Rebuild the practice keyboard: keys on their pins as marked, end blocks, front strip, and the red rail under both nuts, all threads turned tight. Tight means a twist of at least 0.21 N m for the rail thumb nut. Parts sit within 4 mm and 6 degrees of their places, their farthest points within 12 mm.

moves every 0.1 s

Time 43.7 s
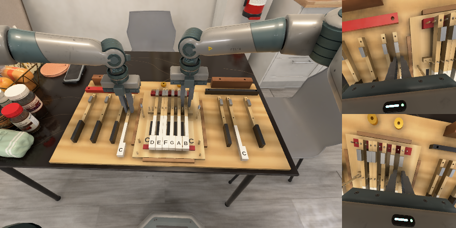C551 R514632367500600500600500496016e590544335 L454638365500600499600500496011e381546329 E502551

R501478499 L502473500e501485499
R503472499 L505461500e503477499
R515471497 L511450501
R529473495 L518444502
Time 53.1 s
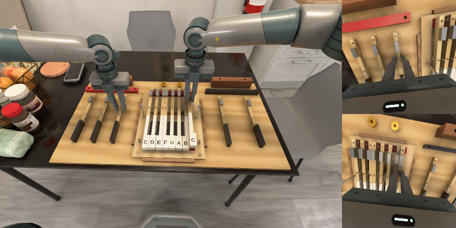C551 R518626367500600499600500496011e594540333 L445636365500600499600500496023e375544324 E502551

R501510499
R501508499
hold
hold
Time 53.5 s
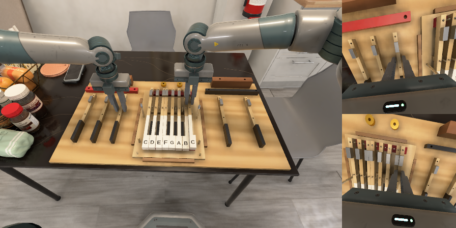C551 R518629367500600499600500496011e594542334 L445637365500600499600500496023e375545324 E502551

hold
hold
R500499499500500500510 L500499499500500500477
R500499499500500500505
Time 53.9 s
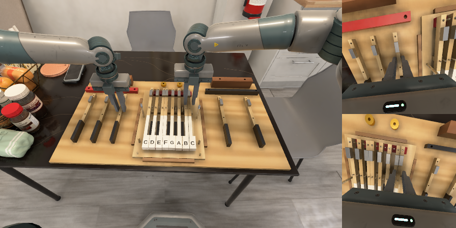C551 R518629367500600499600500496021e594542334 L445637365500600499600500496012e375545324 E502551

hold
hold
R501499499 L500498499
R501494499 L500493499
R503488498 L501484500
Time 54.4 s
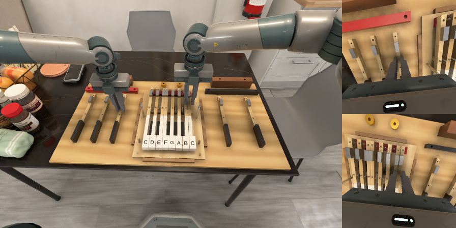C551 R518629367500600499600500496016e593542334 L445637365500600499600500496011e375545324 E502551

R511482497 L505469500e503482500
R523479495501500500500 L511455500
R538481493e532487485 L522447500
R551485491 L533445501
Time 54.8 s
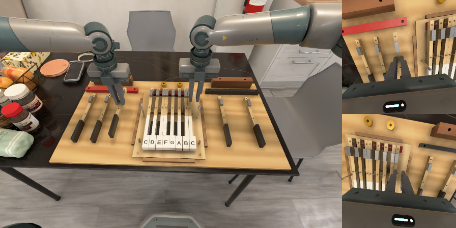C551 R524623366500600500600500497016e600538331 L448625365500600500600500496011e376538324 E502551

R559492489 L544451502
R561498489 L554459502
R558505489 L560470503e550481524
R552510490 L565479503
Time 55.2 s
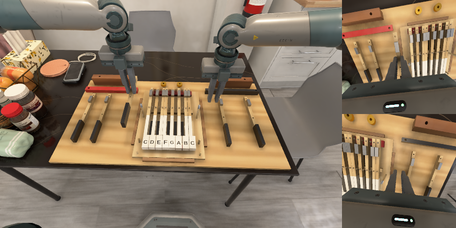C551 R542622363500600500600500497016e616538322 L464611366500600499600500496011e388530330 E502551

R539516492 L567488503
R525521494 L567497503
R513520497e506509497 L564509503
R506516499 L557519503
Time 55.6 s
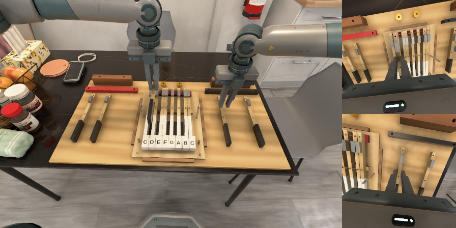C551 R552628361500600500600500496016e623541317 L485609368499600499600500496011e407528338 E502551

R501509499 L543527502e541514514
L527530500e528517510
L513526499
L505520499
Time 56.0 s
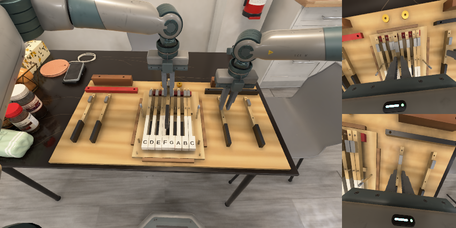C551 R553631361500600500600500496016e623542317 L496619368500600499600500496011e418533342 E502551

L501511499
hold
R500499499501500500500 L499501499
hold
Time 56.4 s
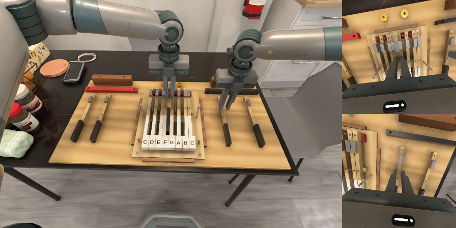C551 R553630361500600500600500496016e623542317 L497622368500600499600500496011e418535342 E502551

hold
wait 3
R498498499 L498499499
hold
L498499499
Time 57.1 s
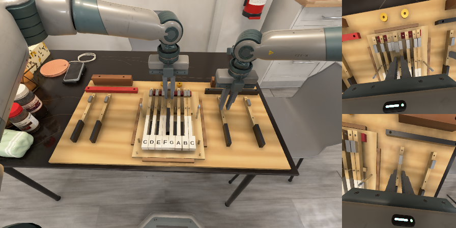C551 R553630361500600501600500496016e623542317 L497622368500600499600500496011e418535342 E502551

R498499499
hold
hold
hold
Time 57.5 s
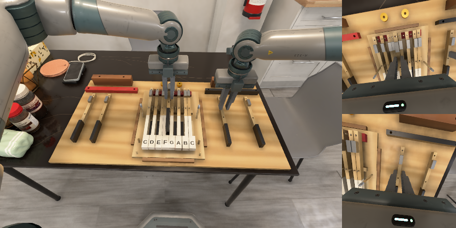C551 R553630361500600501600500496016e623542317 L497622368500600499600500496011e418535342 E502551

R500501500499500500507 L499500499501500500500
R500504500 L500501499502500499500
R500508500499501500500 L500503499
R499512499 L500505498
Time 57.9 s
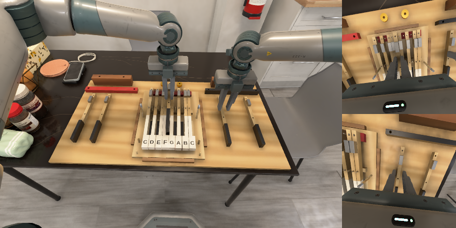C551 R553632361500600500600500496023e623543318 L497623368501600501600499496011e417535342 E502551

R499513499 L499508498
R499513499 L499511499
R499510499 L499512499
R500507499 L499512499
